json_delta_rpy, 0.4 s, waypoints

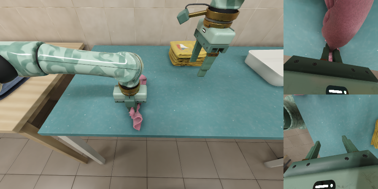R 542 -187 205, 1 1 -100, 100 0 1, 71. L 484 38 31, 1 0 -100, 0 -100 0, 11. Base. Head 0 49. Camera 224 0 419, 66 0 -75, 0 -100 0

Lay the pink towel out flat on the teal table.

{"right": {"position": {"x": 0.1, "y": 0.3, "z": 0.0}}, "left": {"position": {"x": 1.4, "y": 0.1, "z": 16.7}, "rotation": {"roll": 0.0, "pitch": 0.0, "yaw": 0.5}, "grip": 0.05}, "base": {"forward": 0.0, "left": 0.1, "turn_left": 0.0}, "head": {"pan": -0.1, "tilt": 0.0}}
